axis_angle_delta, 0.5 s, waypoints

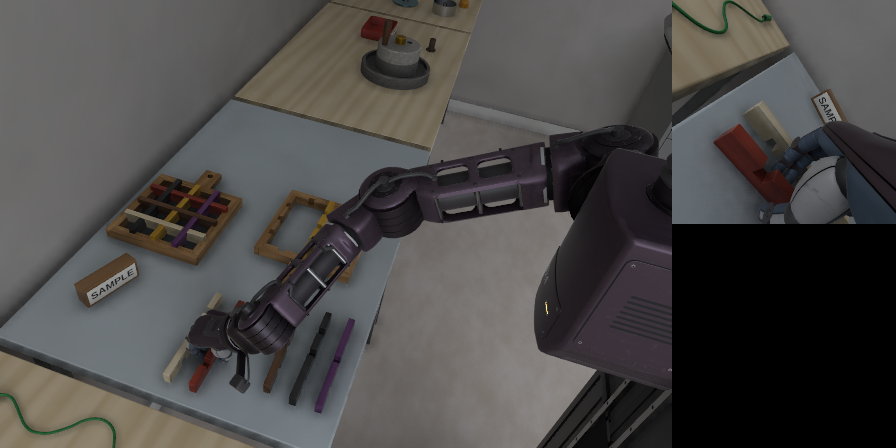R 577 62 866, 7 -22 -97, 100 -1 7, 24, tips 13 21 105, 20 58 106, 5 58 105, -8 33 55, -18 32 50. Base. Camera 297 517 1653, 16 -73 -67, -95 -30 10

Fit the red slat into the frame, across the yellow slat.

position: 0.0 0.0 0.0; gripper: 0.0; thumb: 0.0 1.0 0.0; index: 0.0 -1.2 0.0; middle: 0.0 -1.2 0.0; ring: 0.0 0.0 0.0; little: 0.0 0.0 0.0
base: 0.0 -0.1 0.0
